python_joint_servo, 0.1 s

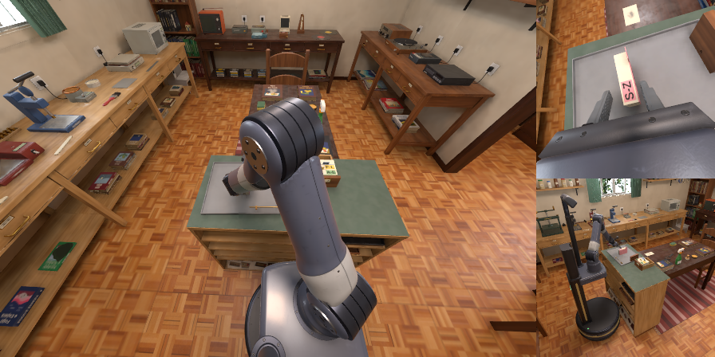R joints -42 40 102 -87 25 117, 507 274 983, 68 5 -73, 6 -100 -1, 52. Torso joints 578. Base. Head 1 51. Camera 16 156 1598, 62 1 -78, 2 -100 0
arm.servo_j([-0.727, 0.701, 1.779, -1.516, 0.428, 2.038])
arm.gripper.move(0.052)
torso.move(0.578)
base.move(0.000, 0.000, 0.000)
head.move(0.021, 0.898)

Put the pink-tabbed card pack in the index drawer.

arm.servo_j([-0.718, 0.720, 1.765, -1.531, 0.423, 2.047])
head.move(0.020, 0.896)
